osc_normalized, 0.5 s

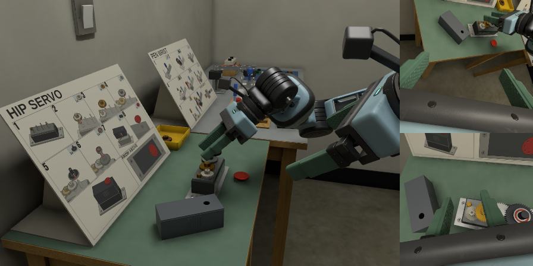R 621 -104 117, 71 20 -67, 27 -96 0, 43. L 432 164 266, 53 -54 -65, -50 -82 27, 110. Base. Camera 520 582 447, 15 -91 -38, -99 -17 0

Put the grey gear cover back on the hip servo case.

[0.047, 0.670, -0.194, -0.003, -0.021, 0.187, -0.46, 0.000, 0.000, 0.000, 0.000, 0.000, 0.000, -1.00, 0.000, 0.000, 0.000]
